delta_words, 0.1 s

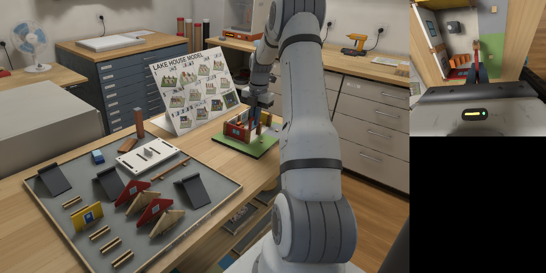R 191 493 924, 0 100 0, 78 0 -63, 5. Base. Camera 585, 0 52 85, 100 -1 0

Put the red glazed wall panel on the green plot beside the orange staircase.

R down 6 close 5
